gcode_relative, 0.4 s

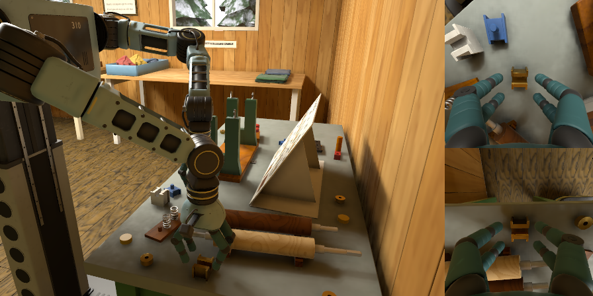R 555 -203 48, 0 0 -100, -100 1 0, 49, tips 19 -33 131, 19 33 131, -19 33 131, -19 -33 131. L 447 74 63, -1 1 -100, 53 85 0, 49, tips 19 33 131, 19 -33 131, -19 -33 131, -19 33 131. Base. Camera 735 -691 481, -26 90 -36, 96 28 1

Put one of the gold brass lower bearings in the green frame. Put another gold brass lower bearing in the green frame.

T1 G91 G1 X0.0 Y0.0 Z0.0 A0.0 B0.0 C0.0 S49.3
T2 G91 G1 X-0.5 Y-0.1 Z-2.4 A0.0 B0.0 C0.0 S50.1
